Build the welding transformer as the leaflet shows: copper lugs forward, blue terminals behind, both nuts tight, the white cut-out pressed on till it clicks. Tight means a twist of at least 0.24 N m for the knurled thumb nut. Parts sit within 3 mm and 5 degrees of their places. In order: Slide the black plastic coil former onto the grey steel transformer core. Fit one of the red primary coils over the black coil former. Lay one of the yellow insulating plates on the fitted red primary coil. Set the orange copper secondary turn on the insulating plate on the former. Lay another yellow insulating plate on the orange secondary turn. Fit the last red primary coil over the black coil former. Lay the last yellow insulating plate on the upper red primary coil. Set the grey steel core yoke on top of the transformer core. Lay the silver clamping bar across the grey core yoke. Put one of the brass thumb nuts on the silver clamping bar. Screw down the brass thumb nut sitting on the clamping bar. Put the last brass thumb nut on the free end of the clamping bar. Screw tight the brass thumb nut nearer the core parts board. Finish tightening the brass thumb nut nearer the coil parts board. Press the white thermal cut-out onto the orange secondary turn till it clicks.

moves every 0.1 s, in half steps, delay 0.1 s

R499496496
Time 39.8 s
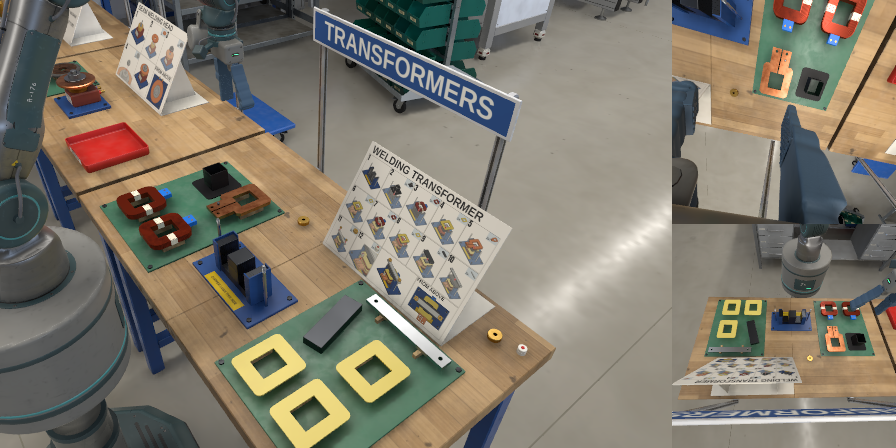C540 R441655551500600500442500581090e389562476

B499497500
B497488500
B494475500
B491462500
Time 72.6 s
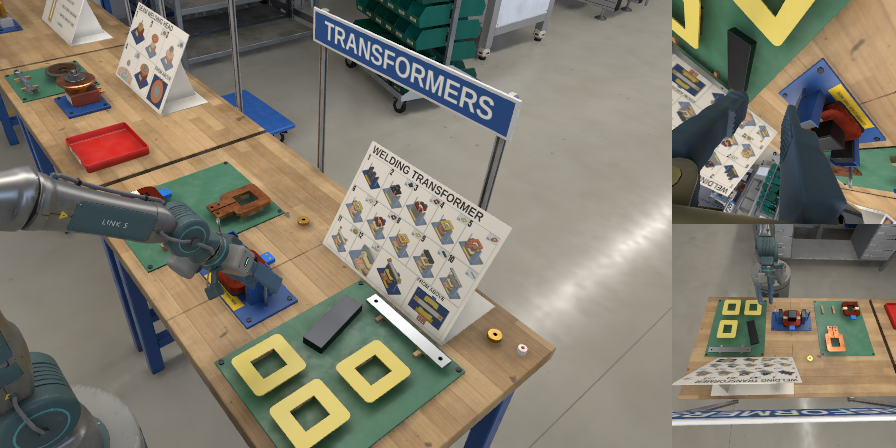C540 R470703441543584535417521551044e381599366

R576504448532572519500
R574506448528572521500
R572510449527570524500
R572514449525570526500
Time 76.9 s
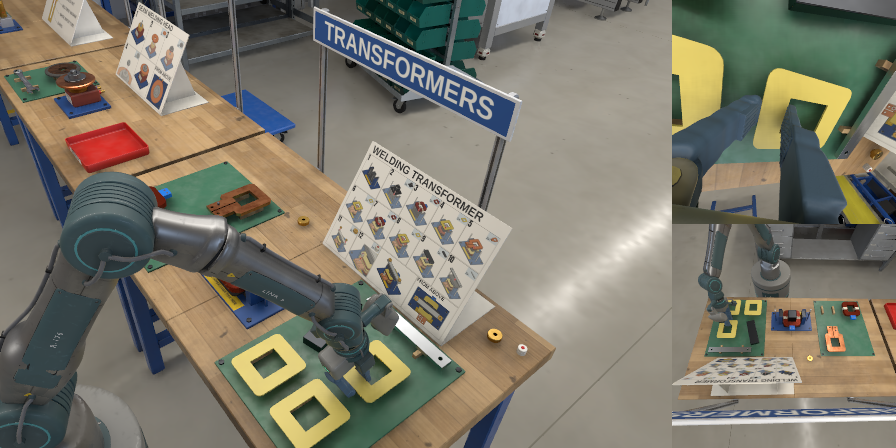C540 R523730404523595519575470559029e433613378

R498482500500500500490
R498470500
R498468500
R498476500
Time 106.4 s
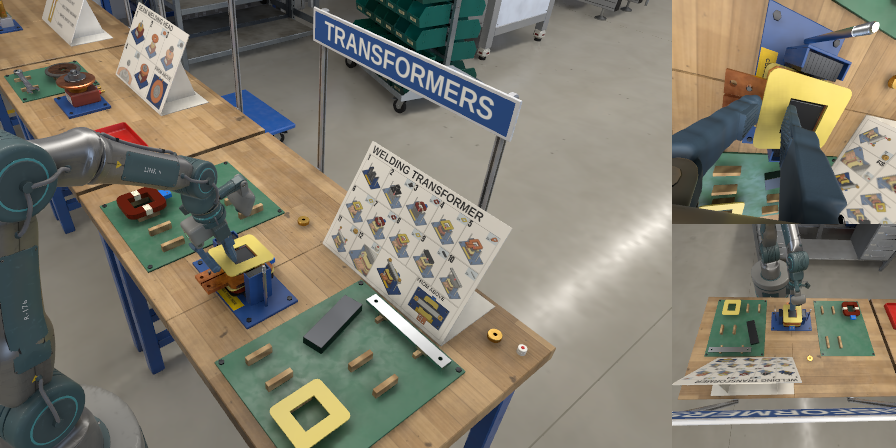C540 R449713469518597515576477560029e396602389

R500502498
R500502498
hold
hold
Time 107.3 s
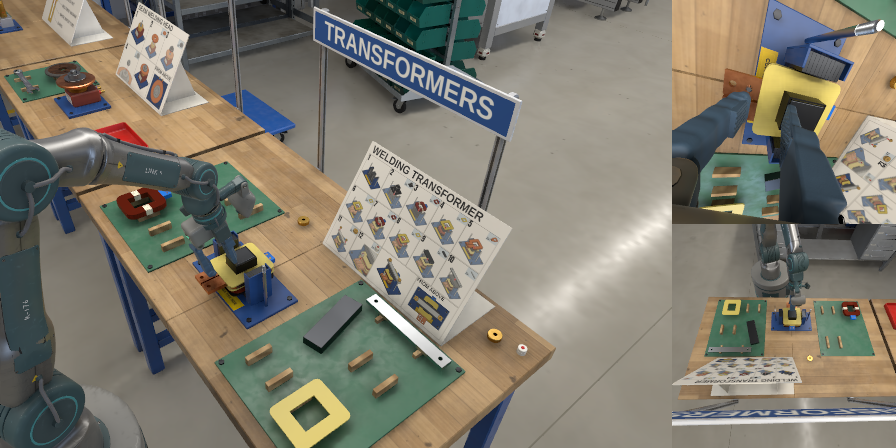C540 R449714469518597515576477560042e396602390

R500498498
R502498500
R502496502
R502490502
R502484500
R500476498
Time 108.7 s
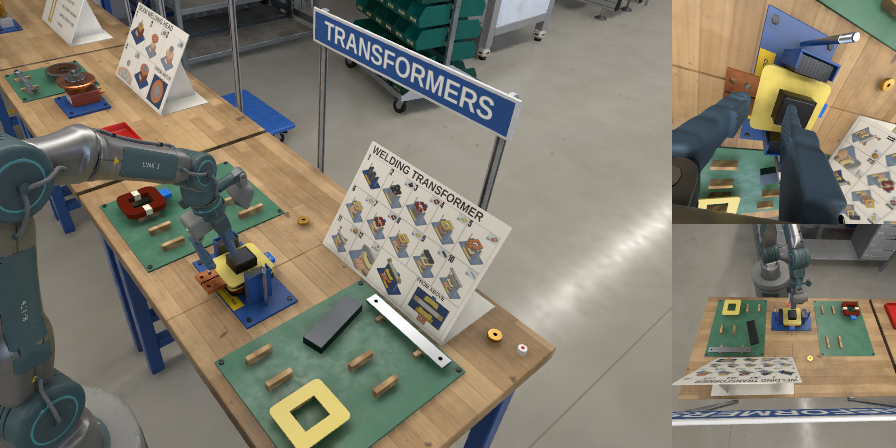C540 R448708471519597515572476565042e395602388

R433470548507442483500
R425480556512434478500
R423488558516430477500
R425494556520428474500
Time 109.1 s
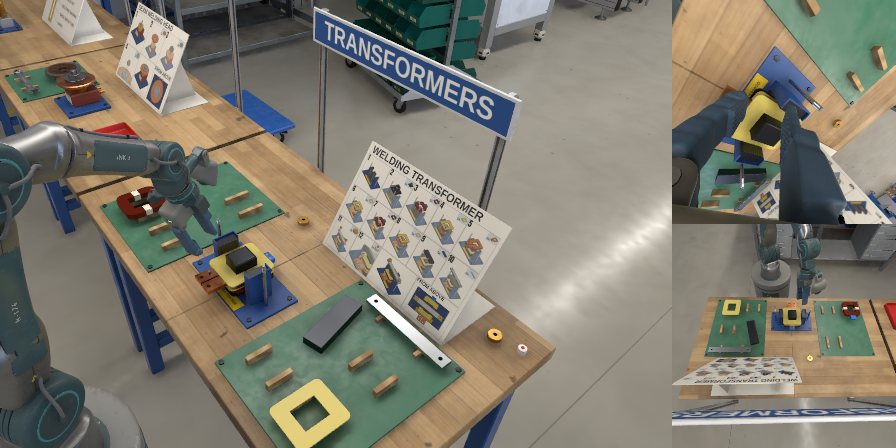C540 R435703481523593529536464586045e390601384

R428496555519430472500
R428498553519430470500
R430500551517430469500
R429500549512430465500
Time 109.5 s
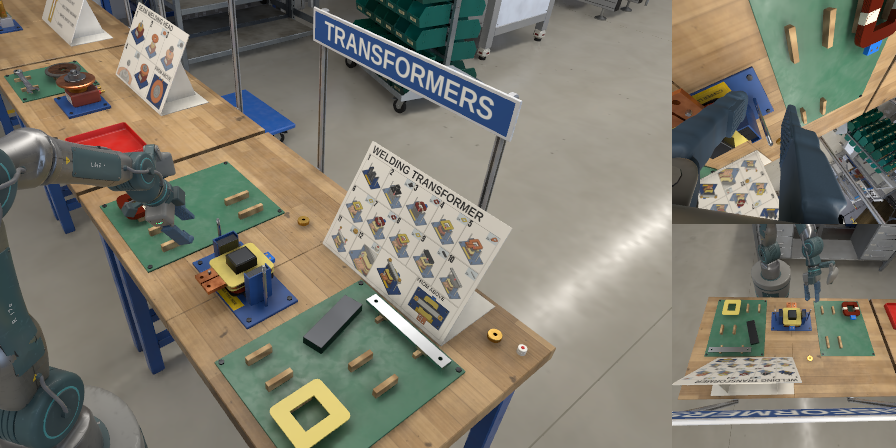C540 R420703493521583551483451586045e387600381

R429502549506430464500
R427506549500432464500
R429510547493434463500
R429512545487434462500
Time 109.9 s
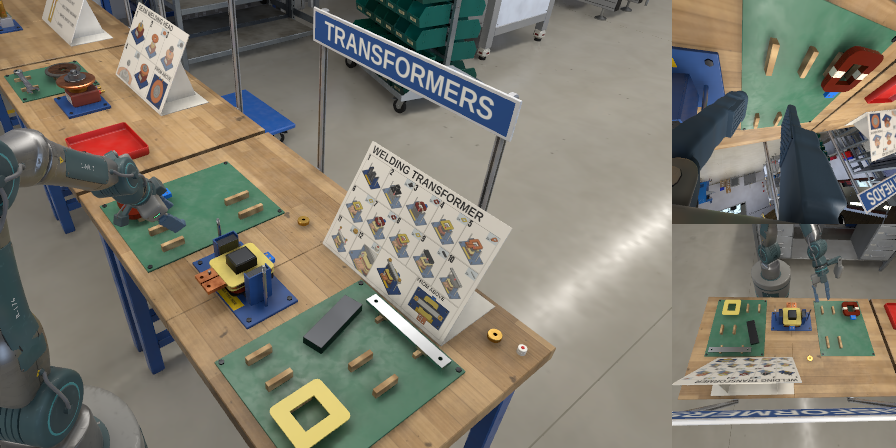C540 R406704503514577562434461564045e386601385

R430512543479436461500
R432514540473438462500
R436514538469438463500
R437516535466440465500
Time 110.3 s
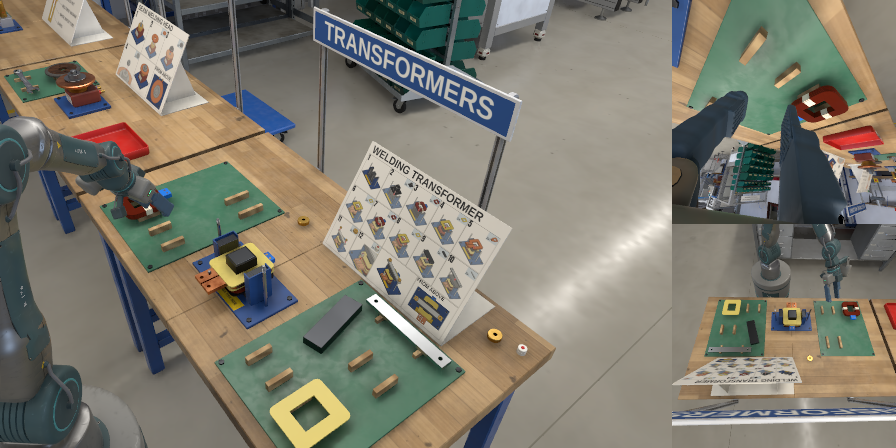C540 R393707512510584554405491531045e384603395

R437518535464442466500
R438520537462442466500
R438524537460442468500
R436528540460442470500
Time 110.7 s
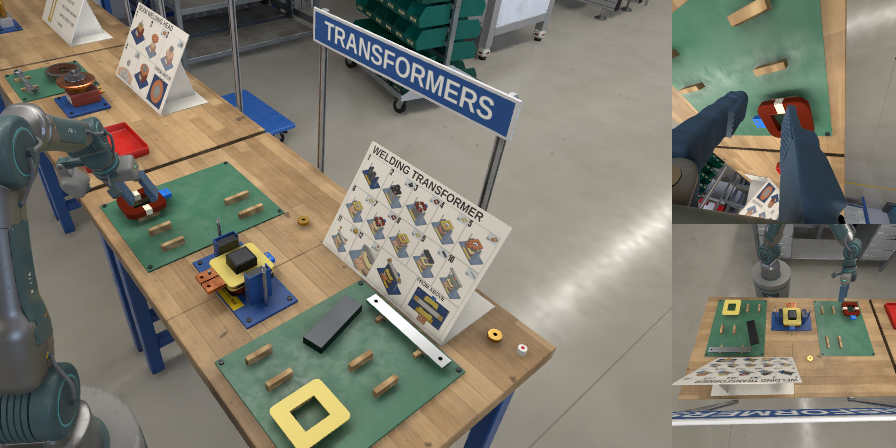C540 R380712521513593534402518488045e380609411

R436534540463442474500
R445538534472450481500
R457538524481460487500
R474528513489474494500
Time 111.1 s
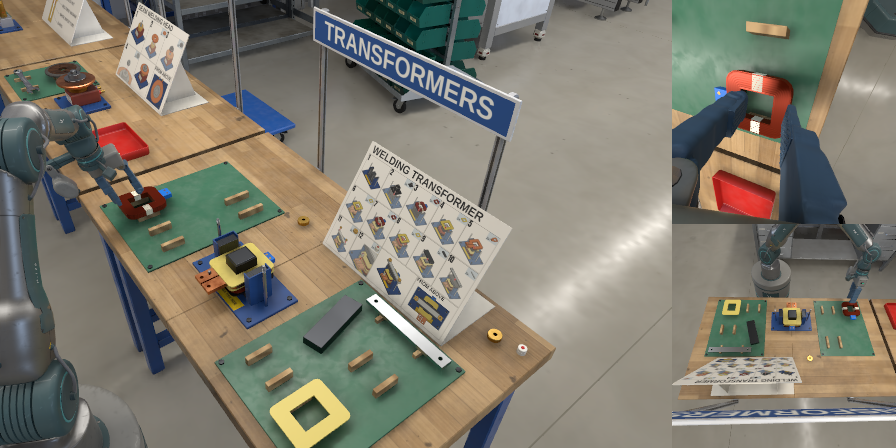C540 R368719528519597518418526448045e372620429

R487516504495486497500
R496504501
R500500498
R500498498500500500500
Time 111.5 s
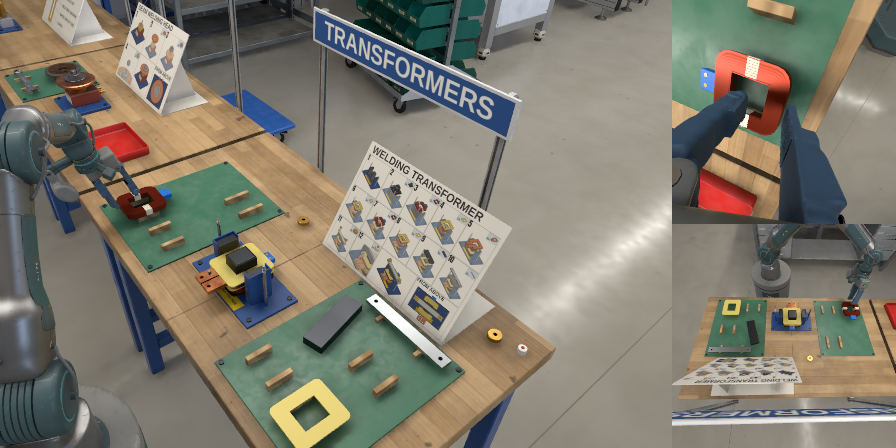C540 R365723530520597516424526440045e370624434

hold
hold
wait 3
R499516496
R502534498
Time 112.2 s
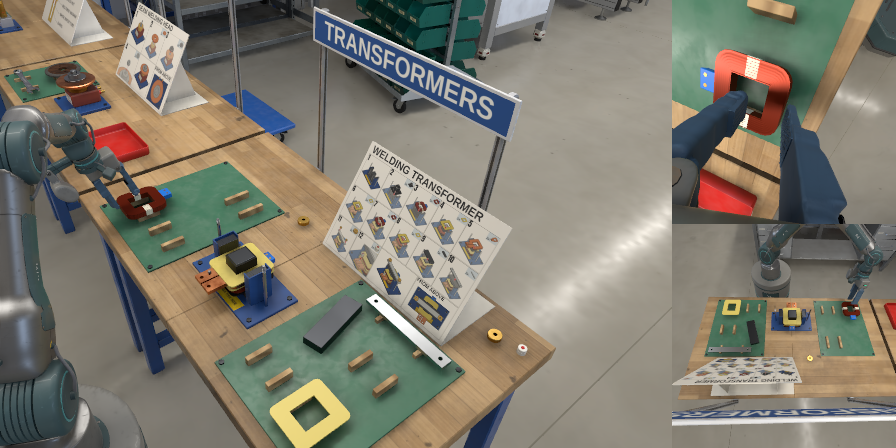C540 R365723530520597516424526440045e370624434

R504540499
R505528503
R506516501
R506506501
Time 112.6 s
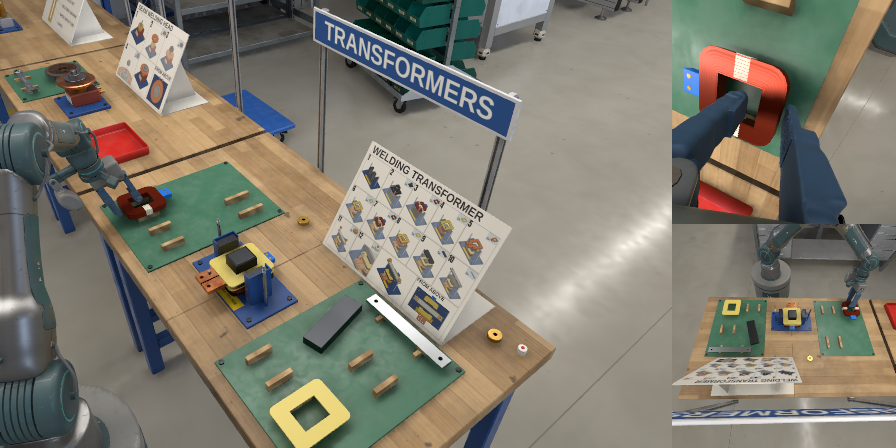C540 R366730530520597516424526440045e369626436

hold
hold
hold
R500496498502500500460
R500496498502500500460
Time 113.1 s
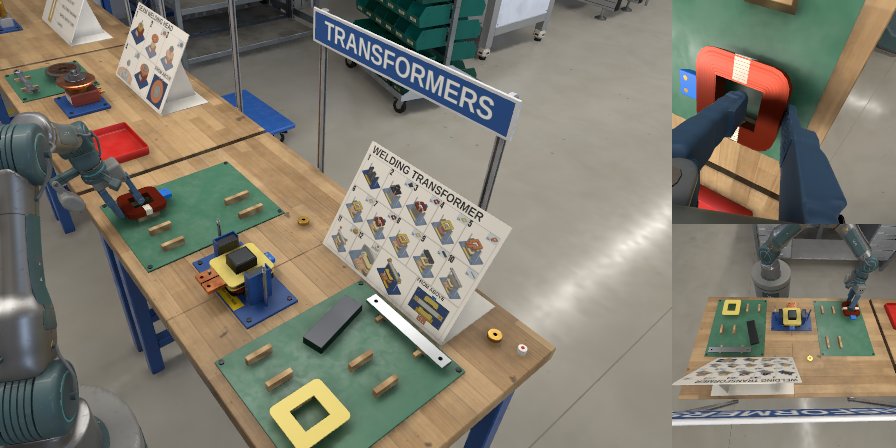C540 R366731531520597516424526440045e370627437

R500496498500500500460
R500496498500500500471
hold
R500488498
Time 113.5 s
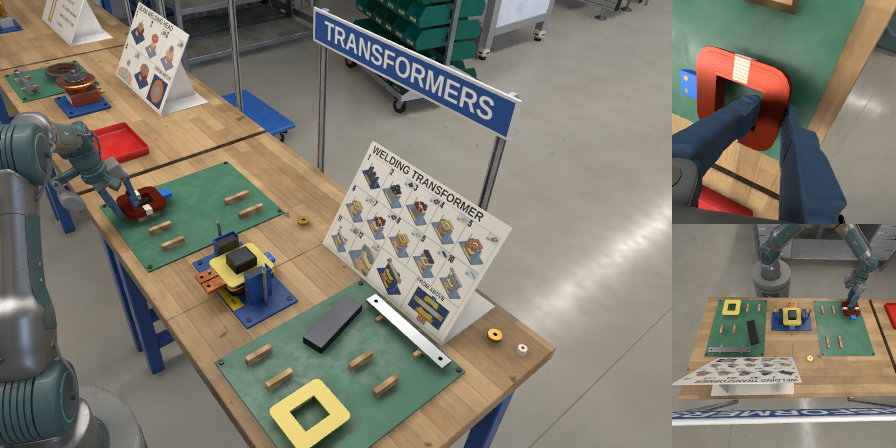C540 R366731531520597516424526440029e370627437

R500478498
R500468498
R500464498
R500466498
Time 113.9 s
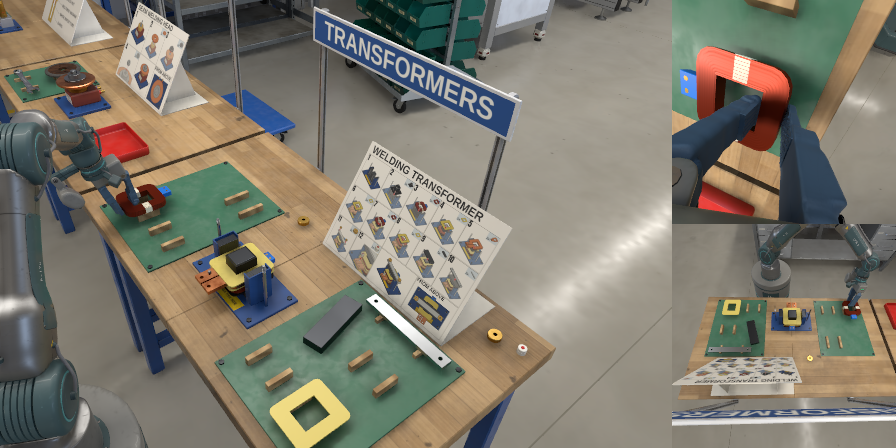C540 R366728531519597515424524440029e370626436

R500474498
hold
R500490498
hold
R500492498503500495500
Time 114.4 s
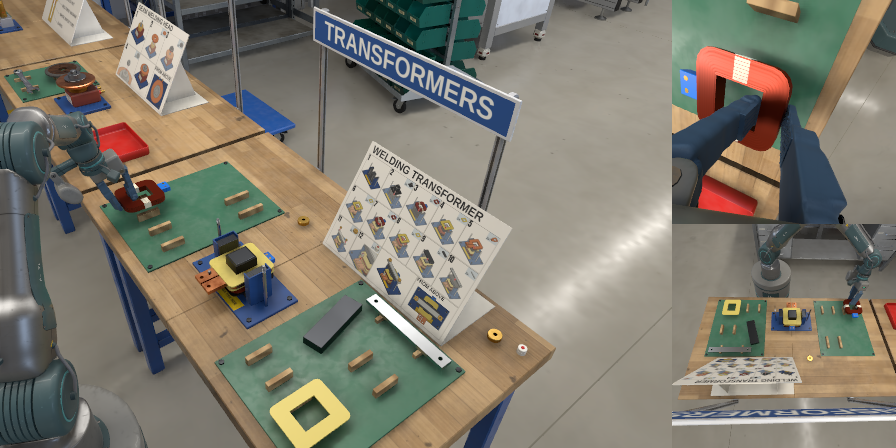C540 R366725531519597515424525440029e370625435

hold
hold
R508474488
R521454480
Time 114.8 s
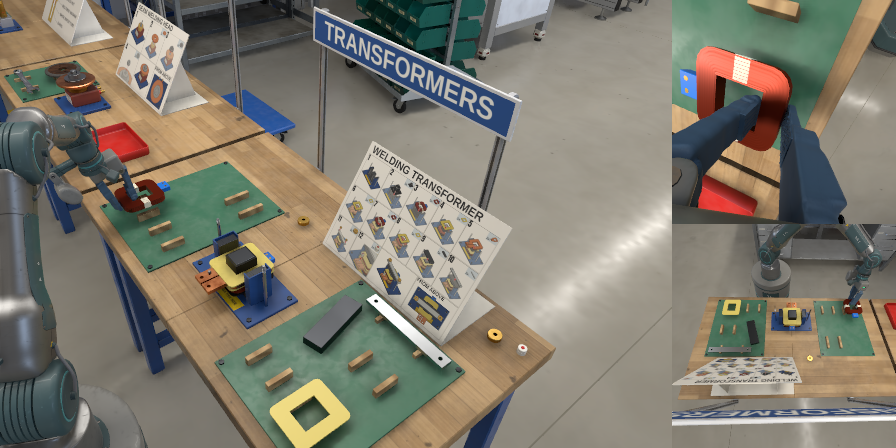C540 R366725531520597516424525440029e370625435

R539438465
R555438454
R567442442
R576444434
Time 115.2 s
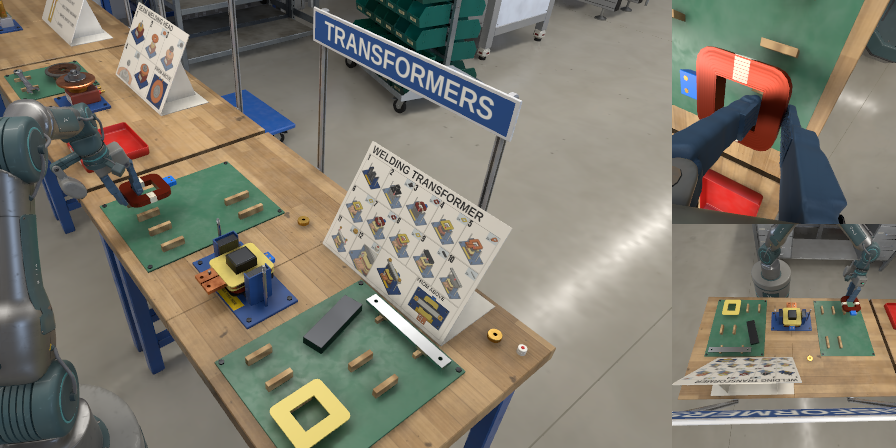C540 R375715524520597516424525440029e374618427

R581448429
R585452426
R585458426
R584462424
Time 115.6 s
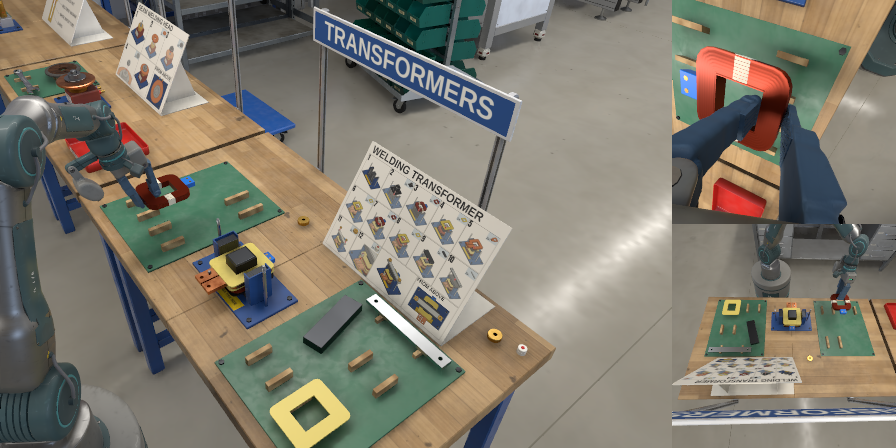C540 R392706509519597516424525440029e381609413

R586466424
R588468424
R588472424
R588476424
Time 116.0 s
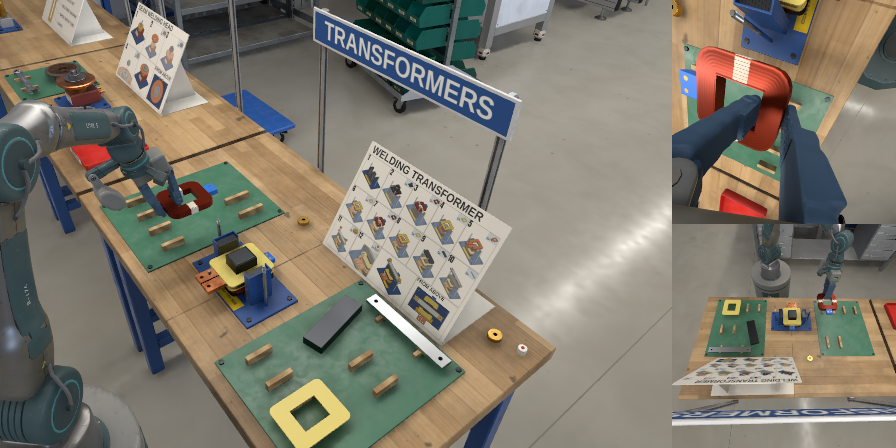C540 R410701494519597516424525440029e386604398

R588484424
R588490424
R588502424
R585512426503502495500
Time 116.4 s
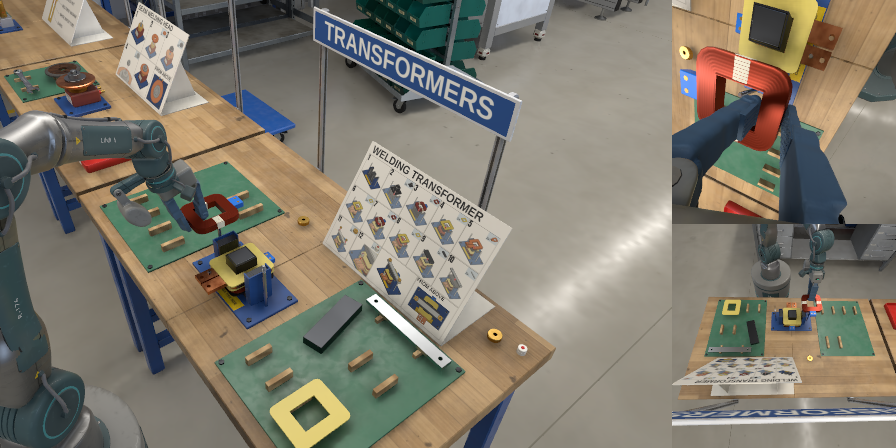C540 R427699479519597516424525440029e388601386

R576528434
R561538445
R542544462
R524542477
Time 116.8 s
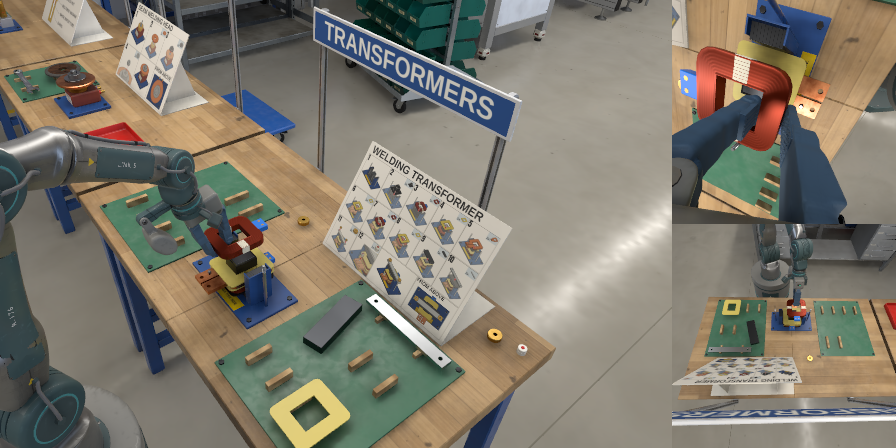C540 R442707467520597517424526440029e390600381

R510532490
R503516495502500498500
R500502498
R500496498
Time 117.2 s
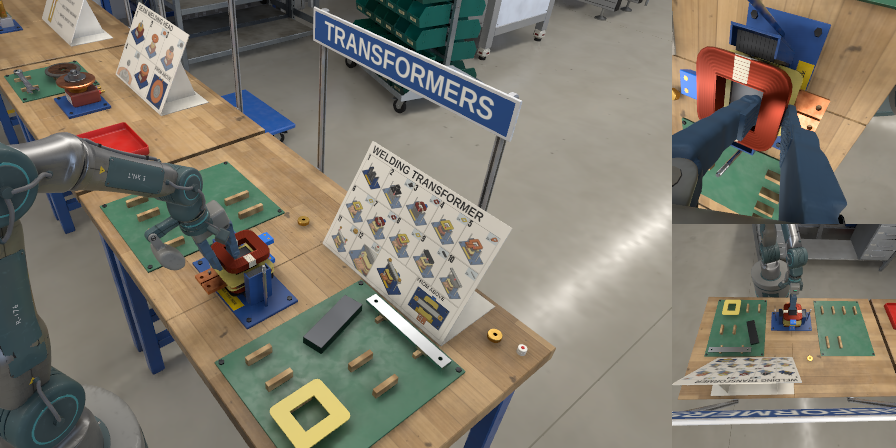C540 R444714465520597516424526440029e392601384

hold
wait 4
R500494498
R500496498501500496500
R500498498
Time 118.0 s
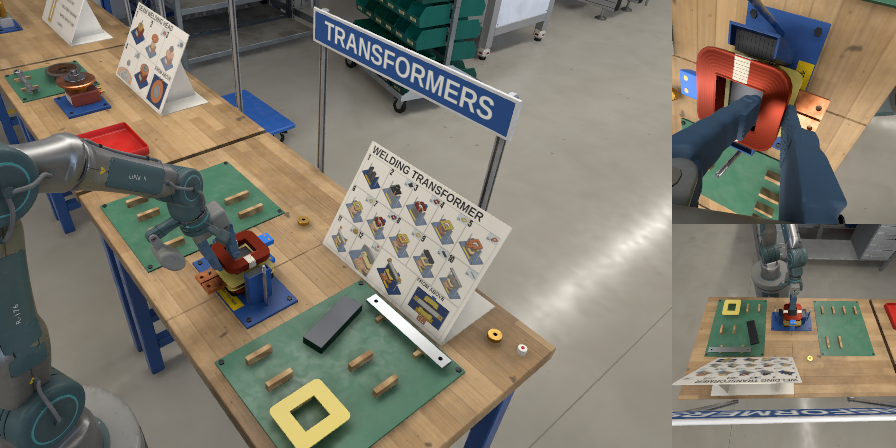C540 R444714465520597516424526440029e392601384

R500500498
R500500498
R500500498
R500500498
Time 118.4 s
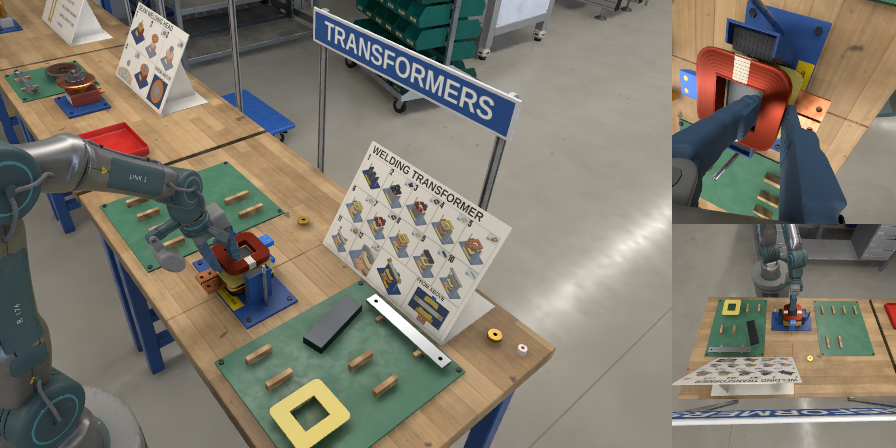C540 R444715465520597516424526440029e392601385

R500500498
hold
hold
hold
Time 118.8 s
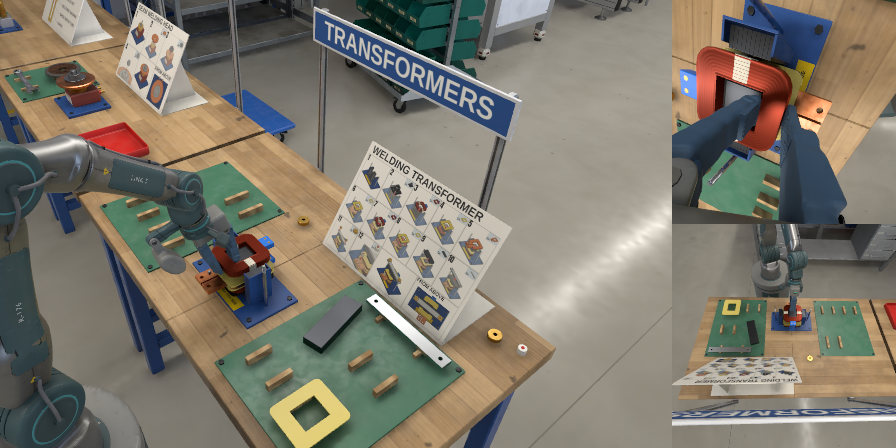C540 R444717465520597516424526440029e393601386

R502492498
R504496501500500500540
R504498501500500500540
R502496500502500500540
R502494500504500497540
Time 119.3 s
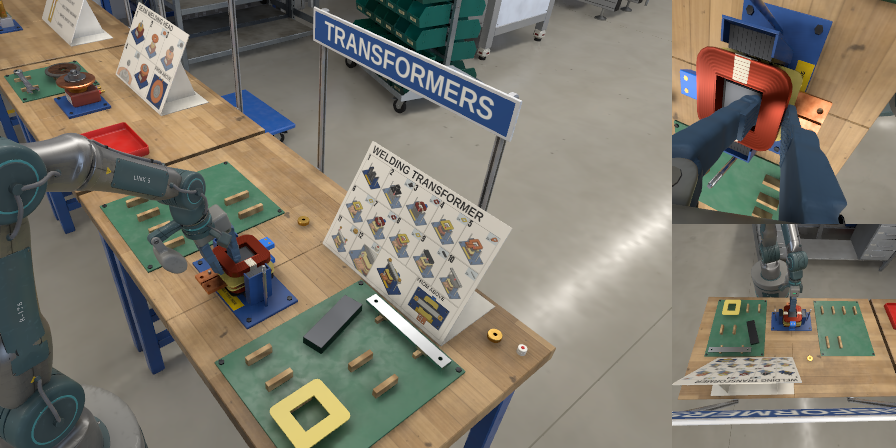C540 R444717465519597515424524440033e393602387

R504496501502500498540
R504498501502500498517
hold
hold
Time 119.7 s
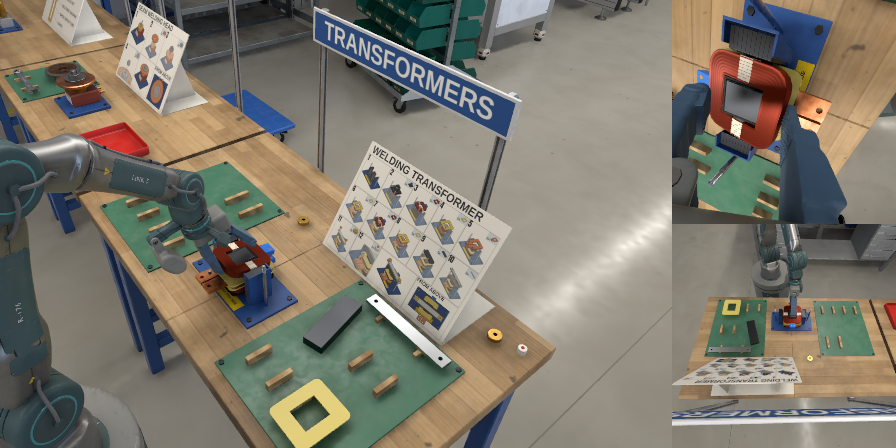C540 R444717465520597516424525440084e393601387

hold
R504504501
R502510502
R502512502
R502510500
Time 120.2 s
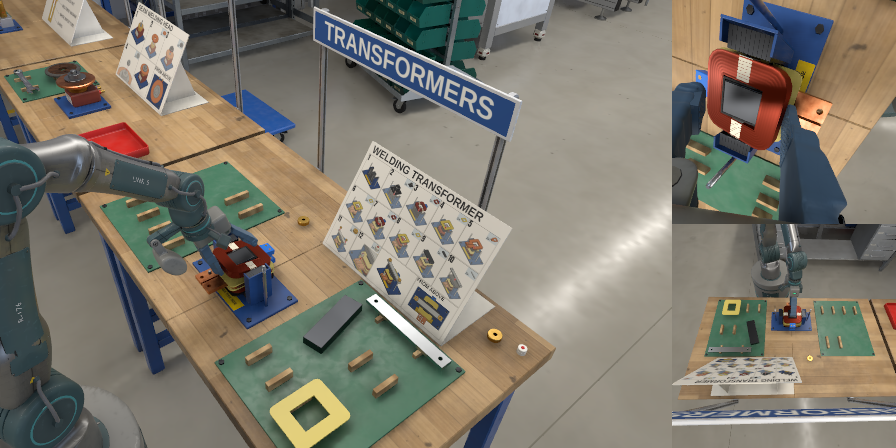C540 R444718465520597516424526440084e393602387

R502504498
R500500498
R497498496
R495496495500500500500
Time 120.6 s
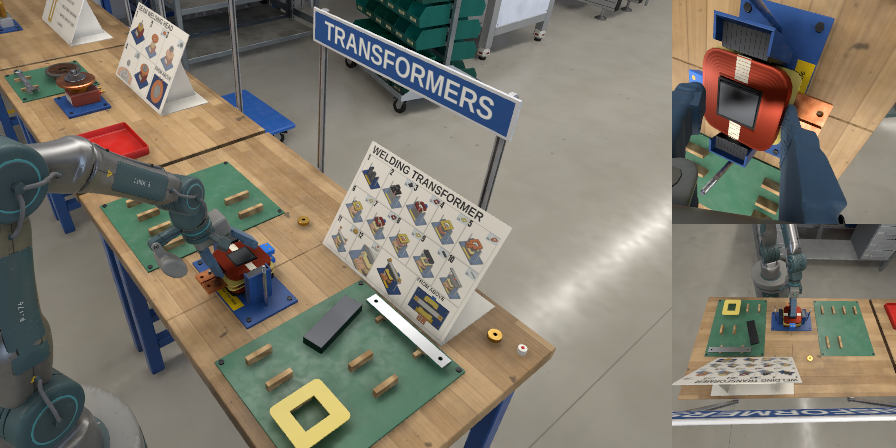C540 R444719465520597516424526440084e394602388

R493496493
R493496493
hold
hold
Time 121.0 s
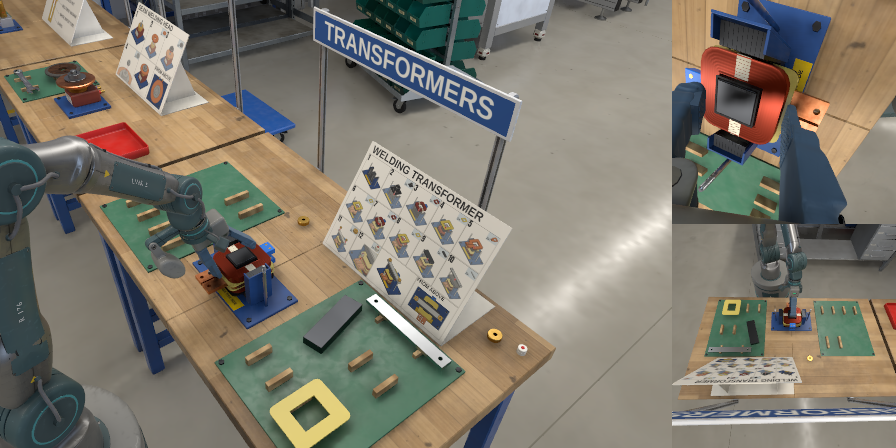C540 R443719464520597516424526440084e393601387

hold
R494478491500502500500
R493456483502508500460
R500442467509520503460
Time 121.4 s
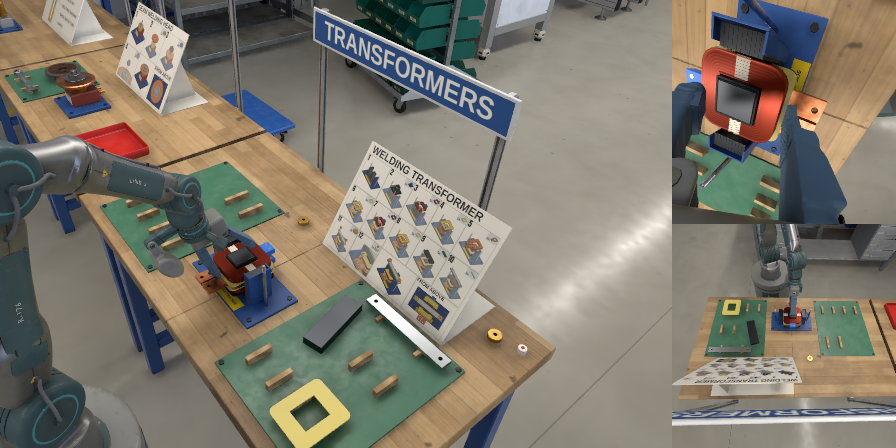C540 R443715463521597516423526442084e391601383

R516444451515536503500
R533452431521552504500
R543464421527564503500
R549476418533570504500
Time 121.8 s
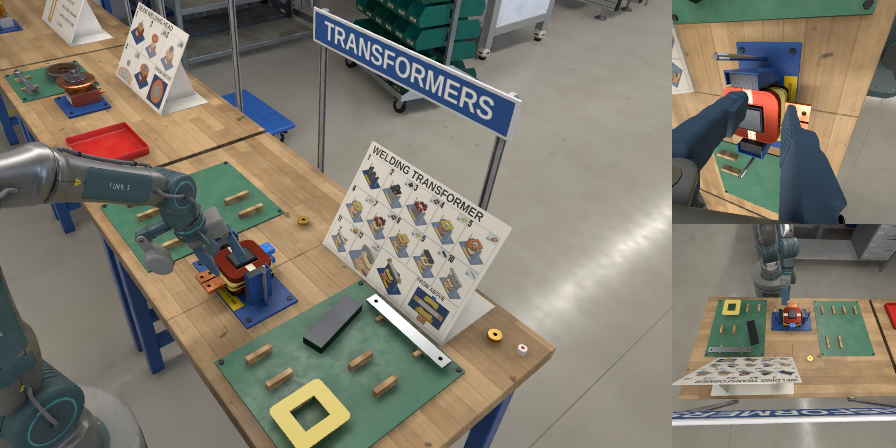C540 R447707453523595521410529468044e386600373

R549484422535572502500
R548488425535572502500
R548492427533572504500
R548494427534572506500
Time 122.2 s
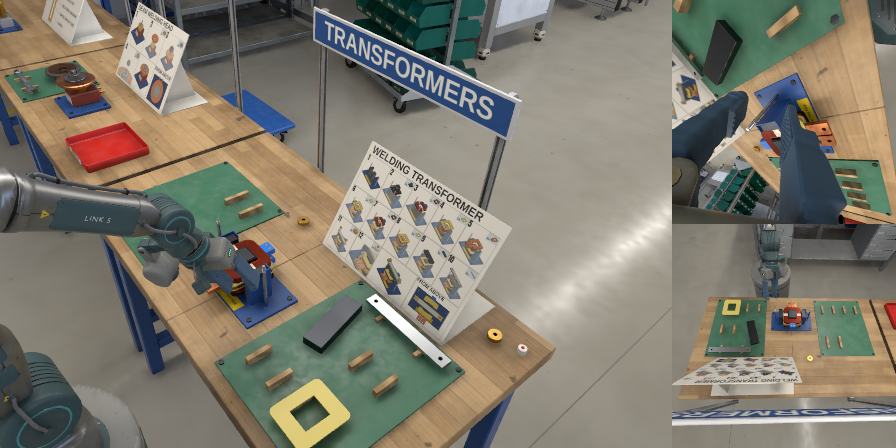C540 R457704437534589530407527523044e376600362

R546496429532574507500
R544498429530574509500
R544502429528574511500
R546504427527574516500
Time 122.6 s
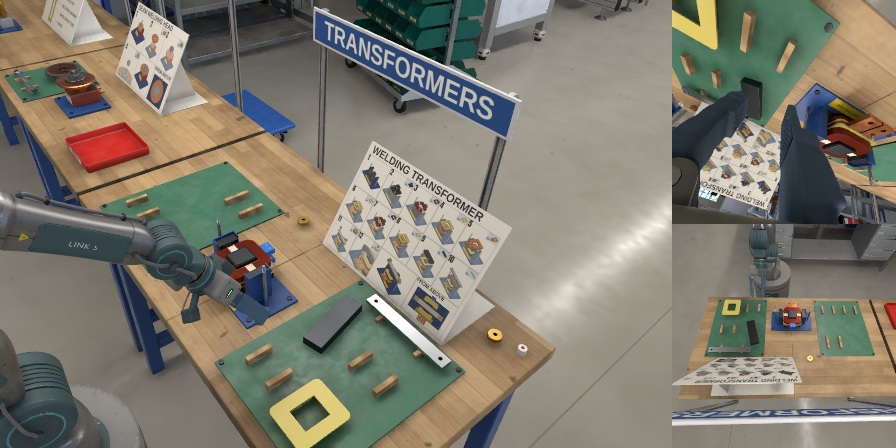C540 R466703423543585530430511571044e370601360

R546506427526572520500
R544508425525572524500
R542512426523572526500
R542516428521572529500
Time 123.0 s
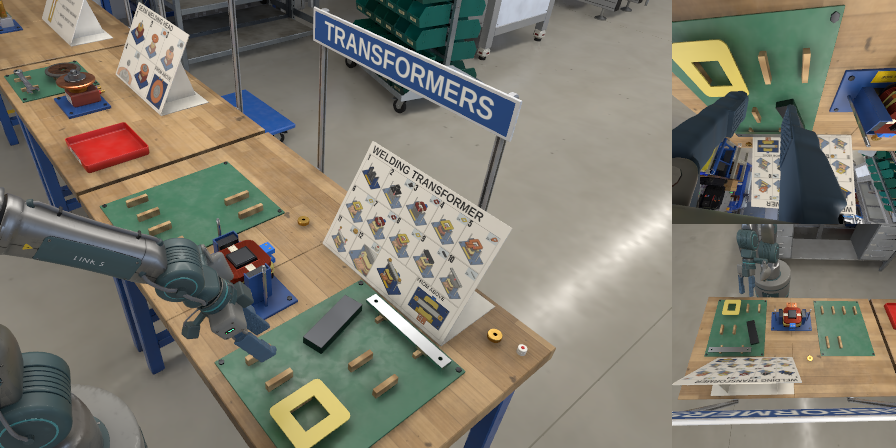C540 R475705408544587524474487596044e371600363

R542518428522570531500
R542522428520570533500
R542526426520570533500
R542536428520568531500
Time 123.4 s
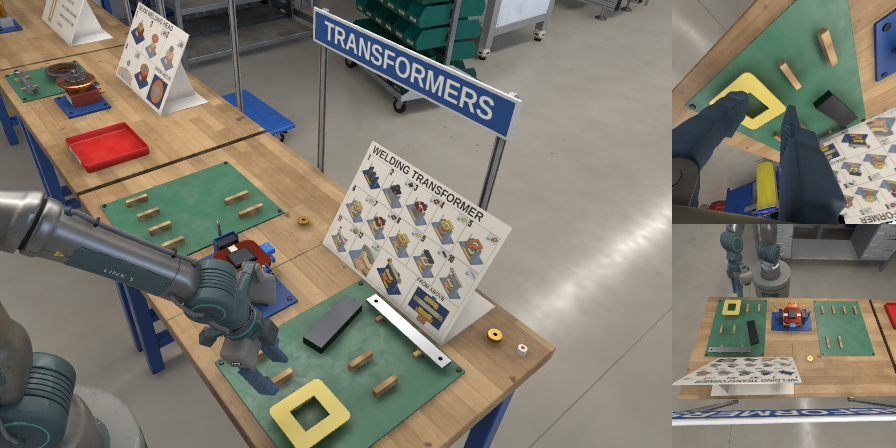C540 R484709394534592518527472592044e381599368

R541544430517564529500
R532550442514556522500
R523548457511544516500
R508536478508528509500
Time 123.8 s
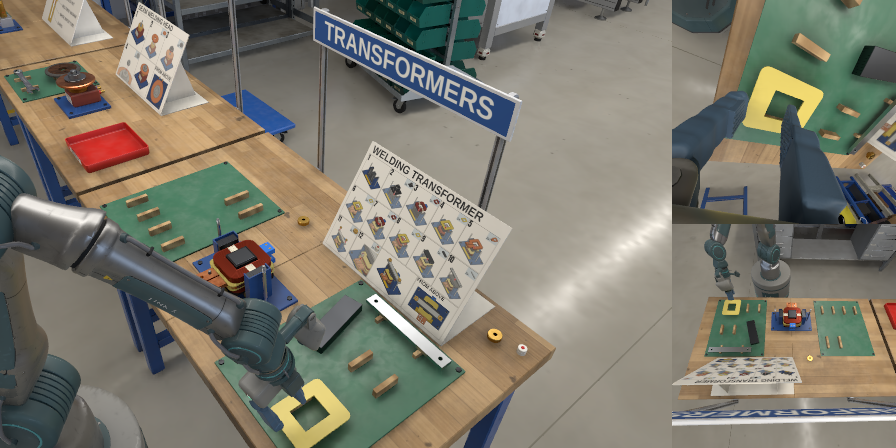C540 R492719381523596518568471568044e399601369

R503522491503516504500
R498508498
hold
hold
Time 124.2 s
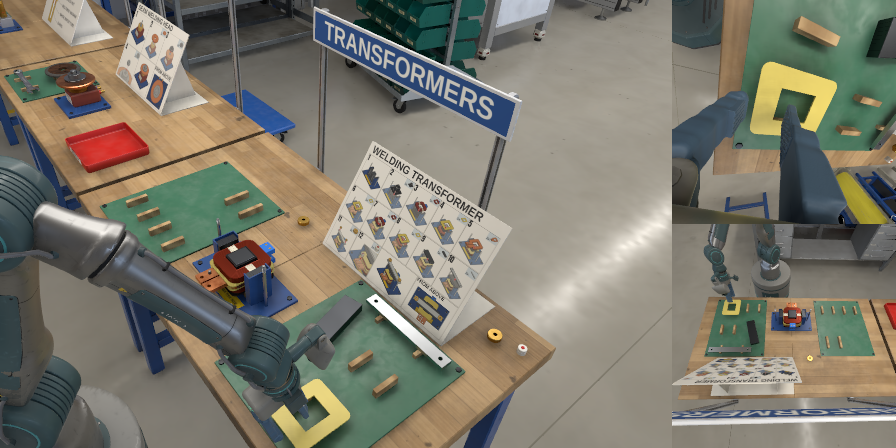C540 R493723379522596518575471559044e405602368

R498498500
hold
R496498503
hold
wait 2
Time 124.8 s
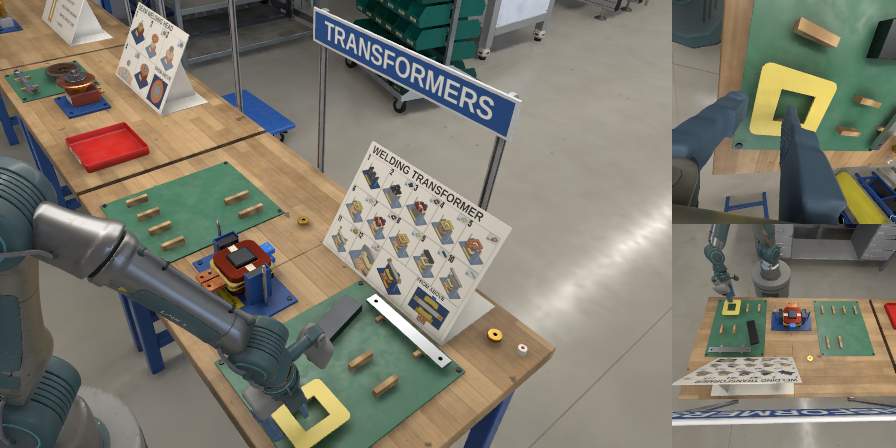C540 R493723379522596518575471560044e405602368

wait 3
R498514500
R496528501502500498500
R496534501
R494524499
R493514497
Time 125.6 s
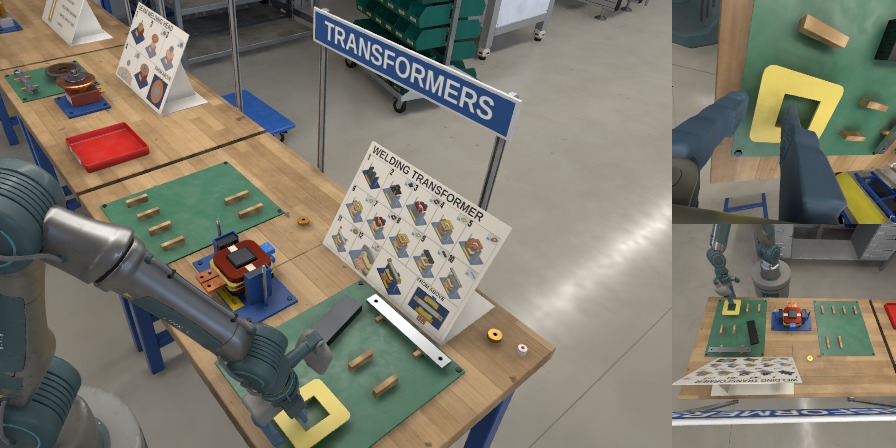C540 R493728379523596518575470560044e408602368

R493504497
R496500499
hold
hold
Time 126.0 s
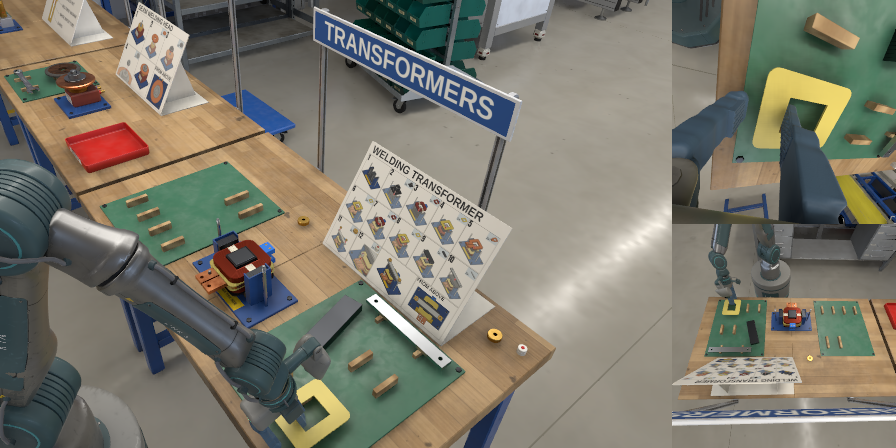C540 R492730379523595518575470559044e409603368

R498496500500500500460
R498496500500500500460
R498496500500500500460
R498498500500500500460
hold
